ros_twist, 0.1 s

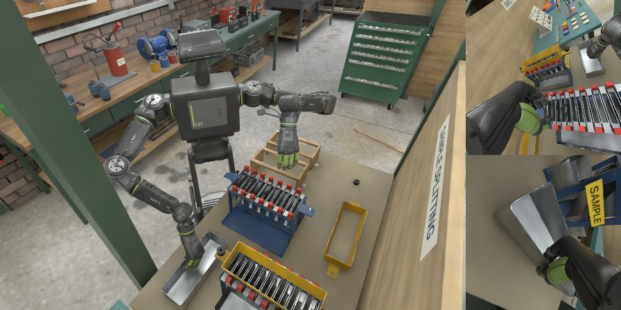R 549 -183 23, 17 -49 -86, 68 68 -26, 0, tips 15 39 124, 20 53 126, 4 51 125, -12 49 122, -28 50 109. L 402 233 339, 0 0 -100, -94 34 0, 26, tips 15 -26 124, 21 -67 125, 4 -67 125, -13 -68 121, -27 -70 109. Base. Camera 1070 -65 1024, -74 12 -67, 21 98 -5

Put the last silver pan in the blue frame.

right_twist: {linear: {x: 0.001, y: 0.000, z: 0.044}, angular: {x: 0.21, y: -0.21, z: 0.16}}
right_gripper: {position: 0.000}
right_thumb: {thumb_x: 0.000, thumb_y: 0.000, thumb_z: 0.000}
right_index: {index_x: 0.000, index_y: 0.000, index_z: 0.000}
right_middle: {middle_x: 0.000, middle_y: 0.000, middle_z: 0.000}
right_ring: {ring_x: 0.000, ring_y: 0.000, ring_z: 0.000}
right_little: {little_x: 0.000, little_y: 0.000, little_z: 0.000}
left_twist: {linear: {x: 0.000, y: 0.000, z: 0.000}, angular: {x: 0.00, y: 0.00, z: 0.00}}
left_gripper: {position: 0.027}
left_thumb: {thumb_x: 0.000, thumb_y: 0.000, thumb_z: 0.000}
left_index: {index_x: 0.000, index_y: 0.000, index_z: 0.000}
left_middle: {middle_x: 0.000, middle_y: 0.000, middle_z: 0.000}
left_ring: {ring_x: 0.000, ring_y: 0.000, ring_z: 0.000}
left_little: {little_x: 0.000, little_y: 0.000, little_z: 0.000}
cmd_vel: {linear: {x: 0.000, y: 0.000}, angular: {z: 0.00}}
